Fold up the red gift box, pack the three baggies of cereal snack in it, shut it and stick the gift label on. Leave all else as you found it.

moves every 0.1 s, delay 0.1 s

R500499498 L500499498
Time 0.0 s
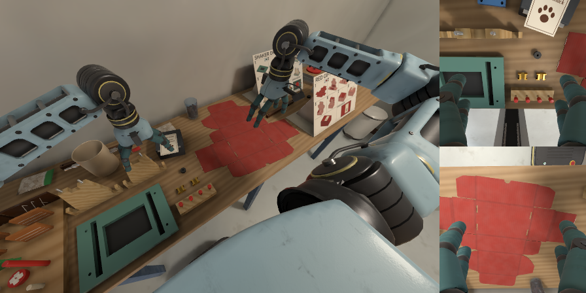C552 R542584354500600500417500445112t519434631i519566631m481566631r481434631e602540308 L444593317500600500583500556112t519566631i519434631m481434631r481566631e402548254 E467552

E509500
E532499
E564498
E597497
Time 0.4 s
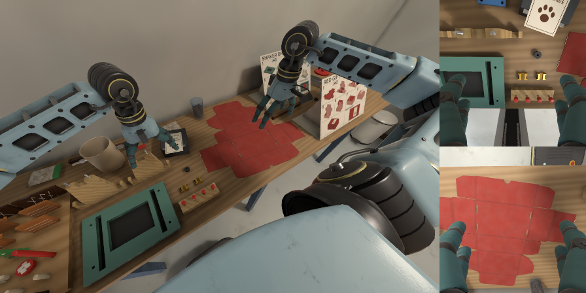C552 R550584350500600500413500451112t519434631i519566631m481566631r481434631e607540300 L451593320500600500587500549112t519566631i519434631m481434631r481566631e404548261 E471552

L499500499 E623496
E637496
E637496
E623497
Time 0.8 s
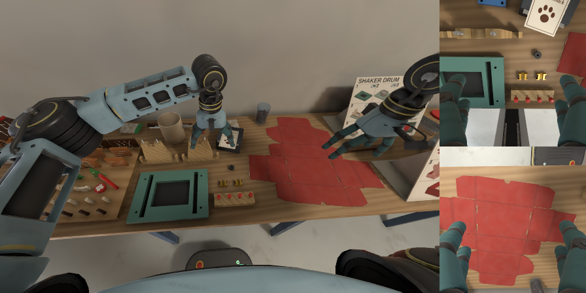C551 R603584309500600500400500501112t519434631i519566631m481566631r481434631e627541238 L501593333500600500600500499112t519566631i519434631m481434631r481566631e431549305 E501551

E596497
E561498
hold
hold
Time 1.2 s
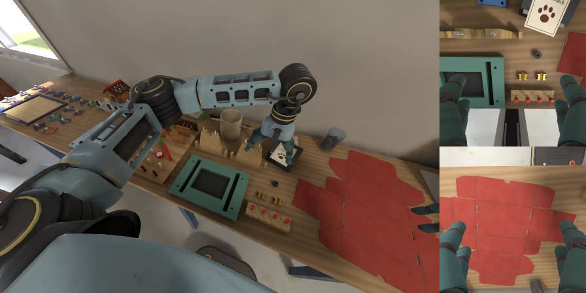C550 R625584263500600500408500540112t519434631i519566631m481566631r481434631e619541188 L541593325500600500592500461112t519566631i519434631m481434631r481566631e465549326 E524550

hold
hold
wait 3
R499496499e500497501 L498496499e501496500
R499488499e501491501 L498488499e501490500
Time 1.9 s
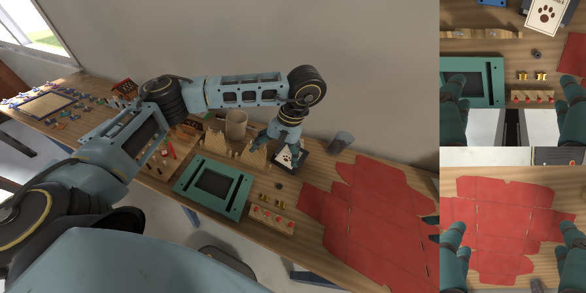C550 R625584260500600500409500542112t519434631i519566631m481566631r481434631e618541185 L543593324500600500591500458112t519566631i519434631m481434631r481566631e467549326 E525550

R498479499e501483501 L498478499e501480500
R498470499e501478501 L499470499e501473500
R498467498e502478502 L499467499e502471499
R498468498e501476502 L499468499e502470499
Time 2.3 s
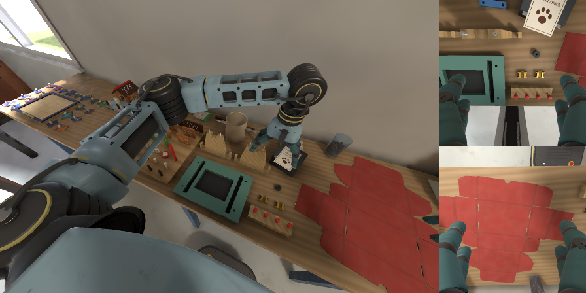C550 R625584260500600500409500542112t519434631i519566631m481566631r481434631e618541185 L543592324500600500591500458112t519566631i519434631m481434631r481566631e467549326 E525550

R499472499e501478502 L498473500e501474500
R499478499e500477501 L498479500e501477500
Re500479499 L498487500e500484500
hold
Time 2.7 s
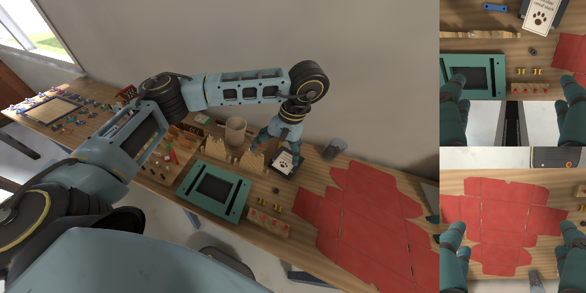C550 R625582260500600500409500542112t519434631i519566631m481566631r481434631e618541185 L543591324500600500591500458112t519566631i519434631m481434631r481566631e467548326 E525550

hold
hold
hold
hold
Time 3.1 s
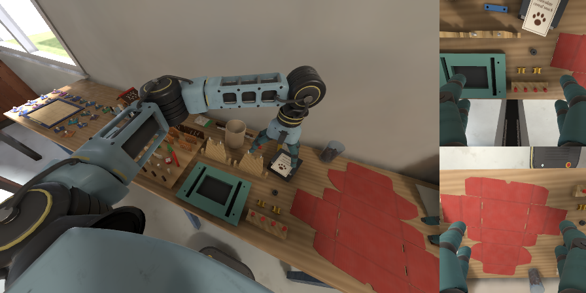C550 R626585260500600500409500542112t519434631i519566631m481566631r481434631e618541185 L543594324500600500591500458112t519566631i519434631m481434631r481566631e467549326 E525550

hold
R496499500501499501500
R492502504503495503500
R485505510506490506500
R477508518510484510500
R468509525515478513500
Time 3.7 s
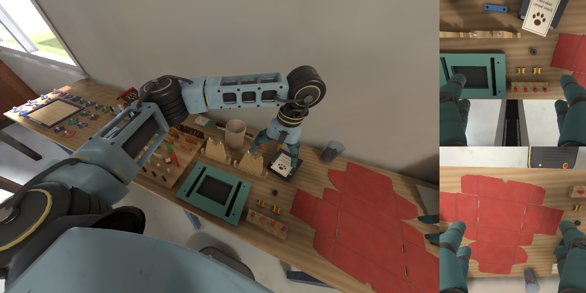C550 R624586262497600502408496538112t519434631i519566631m481566631r481434631e618541185 L543594324500600500591500458112t519566631i519434631m481434631r481566631e467549326 E525550

R459508532521473517500
R450506539527470519500
R443501545533468521500
R439493549540468520500
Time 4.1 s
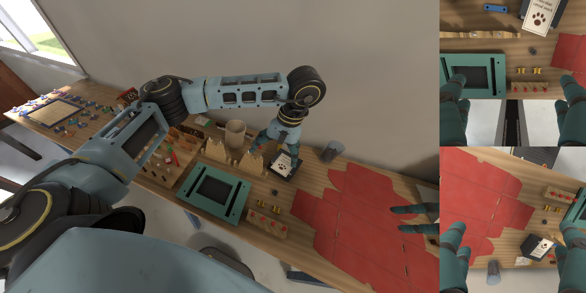C550 R612589271478596518403476509112t519434631i519566631m481566631r481434631e619544185 L543594324500600500591500458112t519566631i519434631m481434631r481566631e467549326 E525550

R439484553547470519500
R443474556554474516500
R451466557559481511500
R464459557562491505500
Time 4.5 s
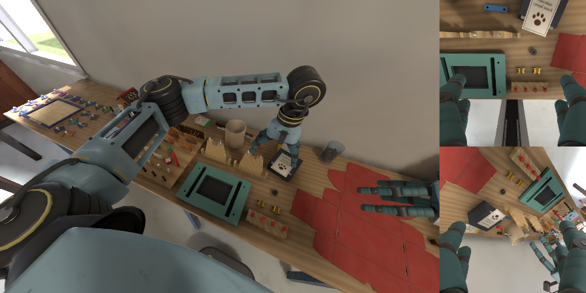C550 R592585288448573545415463462112t519434631i519566631m481566631r481434631e620548187 L543594324500600500591500458112t519566631i519434631m481434631r481566631e467549326 E525550

R479457555561501498500
R496460552558512491500
R512467547552522483500
R526479540542530476500
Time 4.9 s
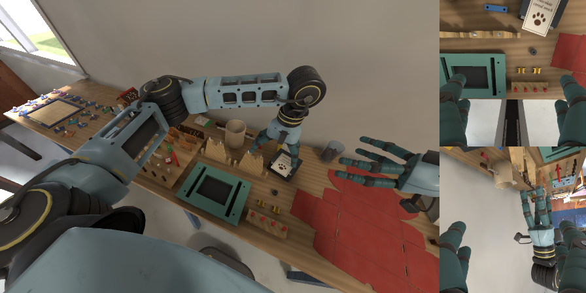C550 R583571307443531576419495441112t519434631i519566631m481566631r481434631e620551188 L543594324500600500591500458112t519566631i519434631m481434631r481566631e467549326 E525550

R538493531530537469500
R545510521516541463500
R550530508500543460500
R551551495482543460500
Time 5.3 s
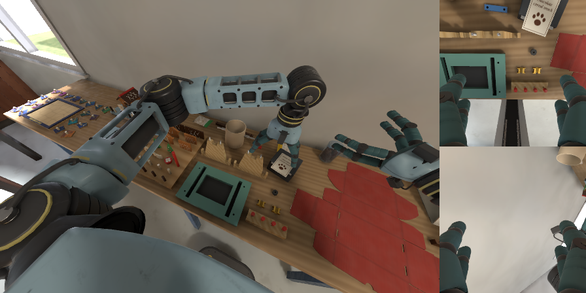C550 R594566319479506598410538478112t519434631i519566631m481566631r481434631e621555191 L543594324500600500591500458112t519566631i519434631m481434631r481566631e467549326 E525550

R548567481465540468500e504512517
R538579469453536484500e505510523
R521580463449532505500e505510531
R502571463453530524500e505508536
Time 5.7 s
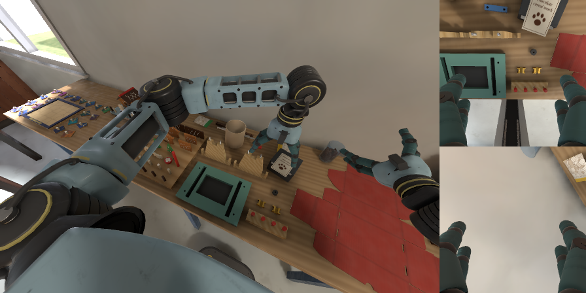C550 R611584316528530591425566501112t519434631i519566631m481566631r481434631e622558195 L543594324500600500591500458112t519566631i519434631m481434631r481566631e467549326 E525550

R484556466460531536500e505506539
R470539470467531540500e504503539
R462524474471531540500e502500541
R458512475474530536500e501496538
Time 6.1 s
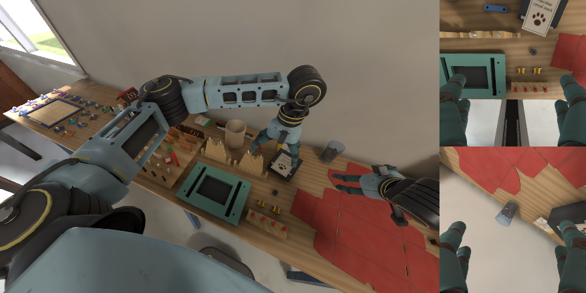C550 R610605305535575556409540504112t519434631i519566631m481566631r481434631e623560205 L543593324500600500591500458112t519566631i519434631m481434631r481566631e467549326 E525550

R457502476475527531500e500495535
R459495477477523526500e499493531
R463490479479519521500e498493528
R468488481481516517500e498491524
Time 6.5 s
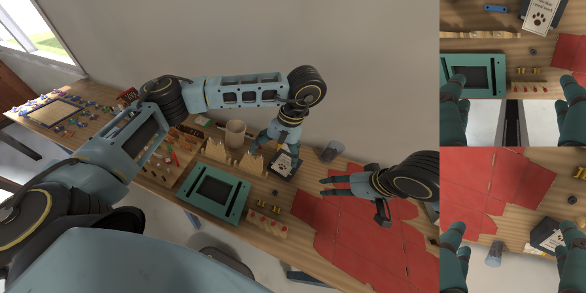C550 R598608297516596525404510526112t519434631i519566631m481566631r481434631e623559215 L543593324500600500591500458112t519566631i519434631m481434631r481566631e468549326 E525550

R473488484484512513500
R479489487487509509500
R485492491491506506500
hold
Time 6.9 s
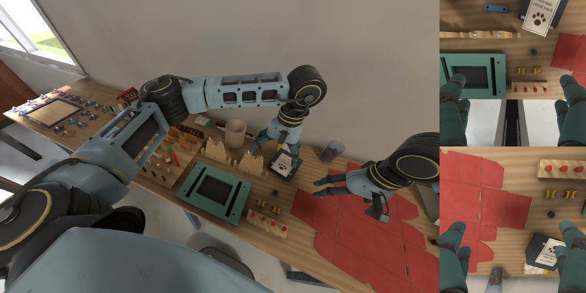C550 R589605291503600505408501539112t519434631i519566631m481566631r481434631e623557221 L543593324500600500591500458112t519566631i519434631m481434631r481566631e468549326 E525550

R495497497
hold
hold
hold
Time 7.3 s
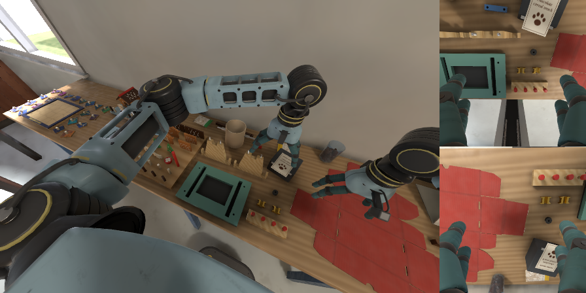C550 R587604290500600500409500542112t519434631i519566631m481566631r481434631e623556223 L543593324500600500591500458112t519566631i519434631m481434631r481566631e468549326 E525550

hold
hold
R498499499
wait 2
R498499499
B500497499
B499491498
B498483497
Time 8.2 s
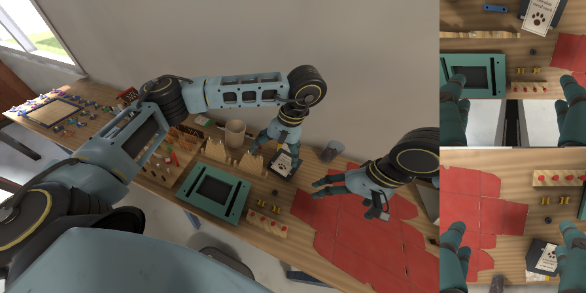C550 R587604289500600500409500542112t519434631i519566631m481566631r481434631e623556222 L543593323500600500591500458112t519566631i519434631m481434631r481566631e468549326 E525550

L502499497 B496474495
B495466493
R503500496500500501500 B494460491
B494454490
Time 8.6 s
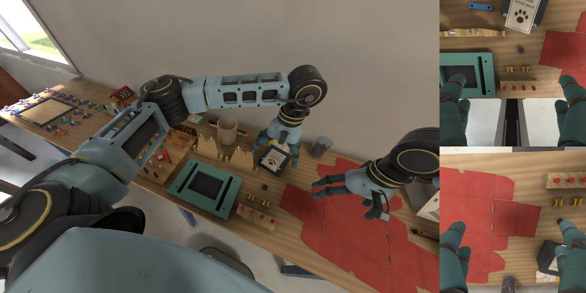C550 R587604289500600500409500542112t519434631i519566631m481566631r481434631e622556223 L544593323500600500591500458112t519566631i519434631m481434631r481566631e466549327 E525550

B493449490
B493445489
B492442488
B492440487
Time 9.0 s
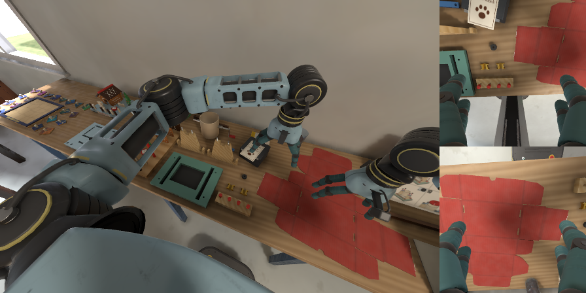C550 R586604289500600500409500542112t519434631i519566631m481566631r481434631e620556224 L543593323500600500591500458112t519566631i519434631m481434631r481566631e465549327 E525550

B491439487
R499499499 B492439487
B492441488
B492444489
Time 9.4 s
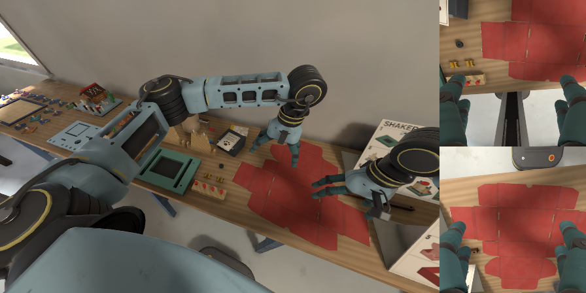C550 R586604290500600500409499542112t519434631i519566631m481566631r481434631e620556225 L543593323500600500591500458112t519566631i519434631m481434631r481566631e464549328 E525550

B493448489
B494453490
B494459491
B495465493
